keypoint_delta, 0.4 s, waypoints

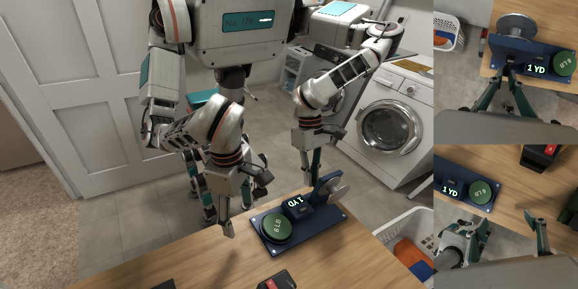R 67 480 286, 21 97 -12, -50 0 -87, 94. L 316 533 444, 18 91 -38, -91 0 -42, 16. Camera 600, 2 66 75, 100 -3 0

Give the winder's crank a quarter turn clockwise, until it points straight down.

R500500500 L499497502477500487524500509
